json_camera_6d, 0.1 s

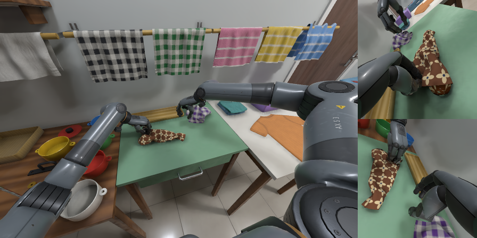R 34 -21 703, -6 76 65, -89 -33 31, 34, tips 17 21 123, 26 72 124, 6 72 124, -13 40 67. L -194 81 701, 8 73 67, -89 35 -29, 0, tips 18 -44 122, 24 -57 124, 6 -55 123, -14 -43 57. Base. Head -17 40. Camera 1319, 0 -77 -64
{"right": {"position": [0.034, -0.021, 0.703], "rotation": [-0.451, 0.565, -0.691, -0.891, -0.333, 0.309], "gripper": 0.034, "thumb": [0.017, 0.021, 0.123], "index": [0.026, 0.072, 0.124], "middle": [0.006, 0.072, 0.124], "ring": [-0.013, 0.040, 0.067]}, "left": {"position": [-0.194, 0.081, 0.701], "rotation": [0.448, 0.579, -0.681, -0.891, 0.354, -0.285], "gripper": 0.000, "thumb": [0.018, -0.044, 0.122], "index": [0.024, -0.057, 0.124], "middle": [0.006, -0.055, 0.123], "ring": [-0.014, -0.043, 0.057]}, "base": [0.000, 0.000, 0.000], "head": [-0.302, 0.699]}

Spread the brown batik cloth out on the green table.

{"right": {"position": [0.034, -0.021, 0.703], "rotation": [-0.451, 0.565, -0.691, -0.891, -0.333, 0.309], "gripper": 0.034, "thumb": [0.017, 0.021, 0.124], "index": [0.026, 0.072, 0.124], "middle": [0.006, 0.071, 0.125], "ring": [-0.013, 0.040, 0.067]}, "left": {"position": [-0.195, 0.075, 0.695], "rotation": [0.448, 0.579, -0.681, -0.891, 0.354, -0.285], "gripper": 0.000, "thumb": [0.020, -0.063, 0.113], "index": [0.023, -0.046, 0.120], "middle": [0.006, -0.045, 0.118], "ring": [-0.013, -0.042, 0.057]}, "base": [0.000, 0.000, 0.000], "head": [-0.302, 0.699]}
